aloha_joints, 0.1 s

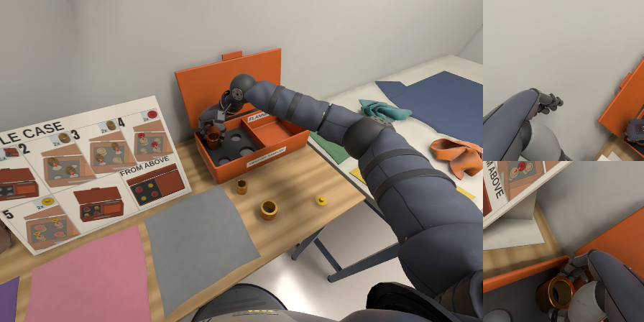R joints 76 20 -76 76 78 -58 -5, 620 18 935, 0 0 -100, 53 85 0, 40, tips 14 18 124, 24 74 126, 6 72 126, -10 43 56, -22 42 50. L joints 133 14 -85 47 90 -98 34, 599 114 1399, 0 0 -100, -100 0 0, 96, tips 15 12 123, 21 -106 124, 4 -106 125, -13 -107 122, -28 -104 102. Torso joints 677. Base. Head -8 50. Camera 126 -11 1384, 64 -9 -77, -14 -99 0
[2.315, 0.236, -1.492, 0.820, 1.572, -1.711, 0.588, 1.00, 0.015, 0.012, 0.123, 0.021, -0.106, 0.124, 0.004, -0.106, 0.125, -0.013, -0.107, 0.122, -0.028, -0.104, 0.102, 1.331, 0.342, -1.333, 1.321, 1.369, -1.015, -0.090, 0.42, 0.014, 0.018, 0.124, 0.024, 0.074, 0.126, 0.006, 0.072, 0.126, -0.010, 0.043, 0.056, -0.022, 0.042, 0.050, 0.677, 0.000, 0.000, 0.000, -0.139, 0.874]

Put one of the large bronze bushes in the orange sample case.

[2.315, 0.237, -1.492, 0.820, 1.572, -1.710, 0.587, 1.00, 0.015, 0.012, 0.123, 0.021, -0.106, 0.124, 0.004, -0.106, 0.125, -0.013, -0.107, 0.122, -0.028, -0.104, 0.102, 1.330, 0.338, -1.334, 1.315, 1.368, -1.015, -0.091, 0.26, 0.018, 0.062, 0.108, 0.022, 0.050, 0.119, 0.006, 0.052, 0.118, -0.011, 0.042, 0.056, -0.022, 0.042, 0.050, 0.677, 0.000, 0.000, 0.000, -0.138, 0.873]
